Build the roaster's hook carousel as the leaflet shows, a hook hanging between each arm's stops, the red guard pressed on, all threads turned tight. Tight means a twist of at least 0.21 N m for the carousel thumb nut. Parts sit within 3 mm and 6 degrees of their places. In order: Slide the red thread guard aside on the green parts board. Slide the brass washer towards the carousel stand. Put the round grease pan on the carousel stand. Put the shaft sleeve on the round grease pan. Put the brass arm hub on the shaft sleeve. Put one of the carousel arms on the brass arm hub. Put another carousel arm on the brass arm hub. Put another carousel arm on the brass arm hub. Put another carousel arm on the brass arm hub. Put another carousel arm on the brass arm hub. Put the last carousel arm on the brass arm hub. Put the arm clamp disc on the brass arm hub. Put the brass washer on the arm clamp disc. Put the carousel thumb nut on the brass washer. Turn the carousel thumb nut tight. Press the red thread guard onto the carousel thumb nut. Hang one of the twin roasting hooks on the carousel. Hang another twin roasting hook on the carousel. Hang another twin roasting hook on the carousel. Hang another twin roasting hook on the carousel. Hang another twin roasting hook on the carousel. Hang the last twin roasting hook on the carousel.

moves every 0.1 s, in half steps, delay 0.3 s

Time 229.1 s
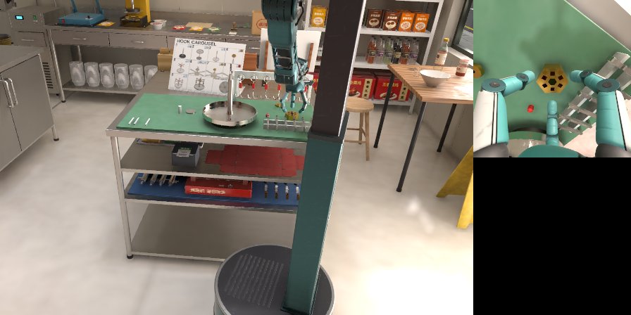C529 R573674684500600500491500400067t500458653i536521652m464521653e550606605

R500530500
R500518500
R500506500502500502500
hold
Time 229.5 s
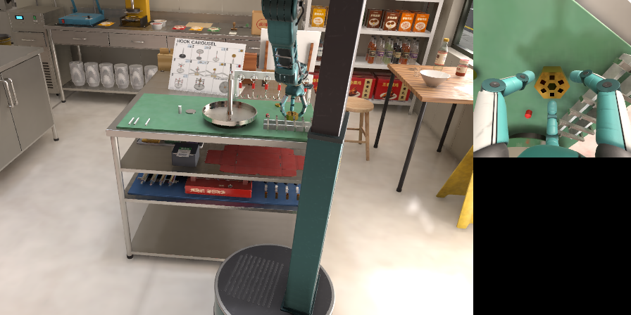C529 R573679684500600500491500400067t500458653i536521652m464521653e551605606

Rt500503500i498499500m503498500
Rt500505500i496498500m505497500
Rt500505500
Rt500505500i496498500m505497500
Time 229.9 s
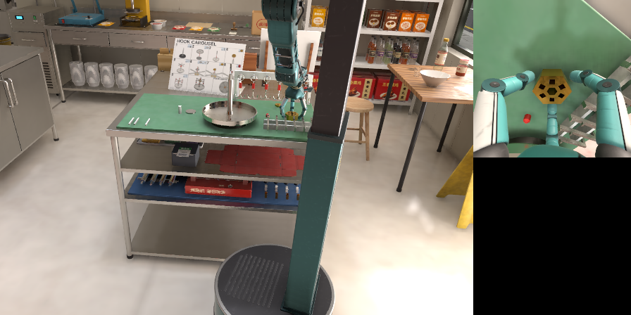C529 R573682684499600500491500400067t500458653i536521652m464521653e551605607

Rt500505500i496498500m505497500
Rt500505500i496498500m505497500
Rt500500499i496498500m500500499
Rt500505498i494497498m507496497
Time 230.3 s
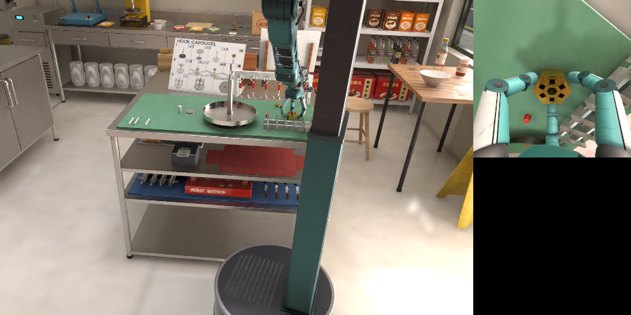C529 R573682684500600500491500400056t500464653i533519652m469518653e551605607

Rt500515495i483490493m519489492
Rt500524491i474485487m529483486
R500496500t500526490i471483485m531482484
R500486500t500525490
R500476500i472484486
R500470502
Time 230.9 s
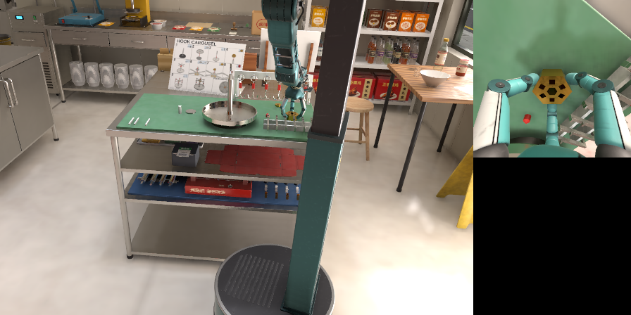C529 R573682684500600500491500400050t500467652i529517652m471517652e551605607

R500470500
R500478498
hold
hold
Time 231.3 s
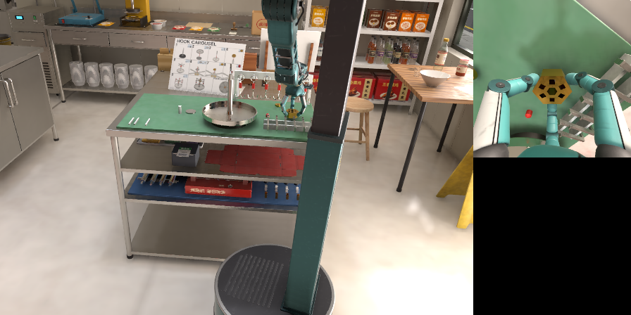C529 R573678684500600501491501400049t500467652i529517652m471517652e551606605

hold
hold
hold
R500492500
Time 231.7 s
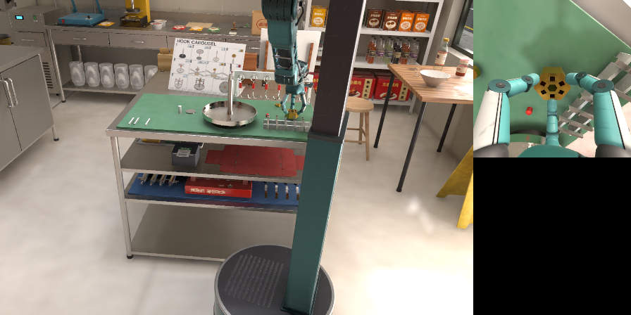C529 R573676684500600500491500400049t500467652i529517652m471517652e550606605

R500478500e500482502
R500462500e500464502
R500450500e500456500
R500446498e498458498
R500448498e500458498
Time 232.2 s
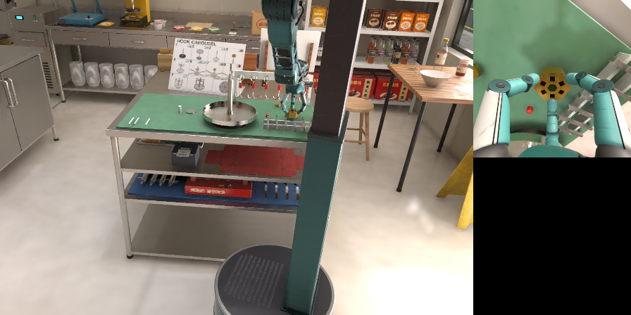C529 R573675684499600500491500400049t500467652i529517652m471517652e550605605

R500458498e500456502
R498474498e500464504
hold
R500496500
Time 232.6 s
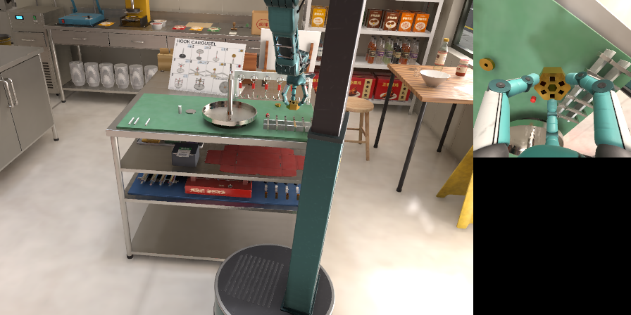C529 R573664684500600501491501400049t500467652i529517652m471517652e550595605

hold
hold
hold
R476478499494488503500
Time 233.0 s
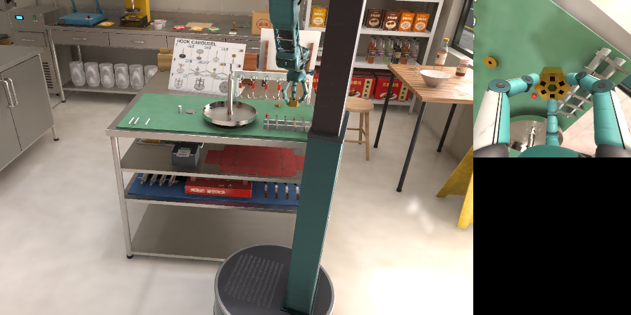C529 R573661684500600500491500400049t500467652i529517652m471517652e550591605

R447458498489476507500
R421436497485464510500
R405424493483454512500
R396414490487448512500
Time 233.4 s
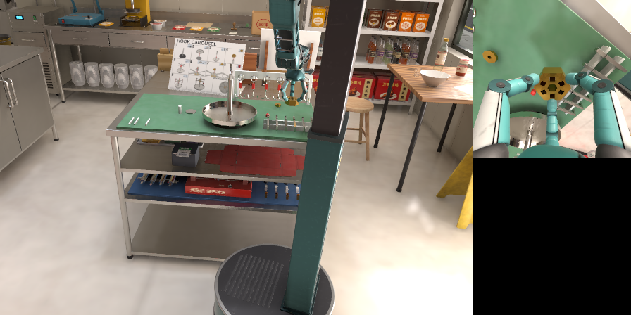C529 R571660684499600499494498400049t500467652i529517652m471517652e550591605

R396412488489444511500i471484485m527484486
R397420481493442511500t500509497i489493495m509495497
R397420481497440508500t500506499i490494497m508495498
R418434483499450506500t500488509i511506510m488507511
